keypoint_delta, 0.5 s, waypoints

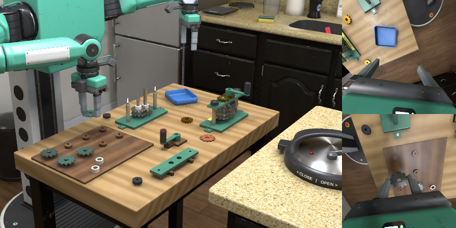R -246 599 1398, 1 100 0, 81 -1 -59, 49. L 77 496 1852, 1 100 -1, -31 1 95, 110. Base. Camera 699, 1 40 92, 100 -1 0

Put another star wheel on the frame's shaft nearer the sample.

R620449641517500506487501497 L500500501501500499501499499 B500500500
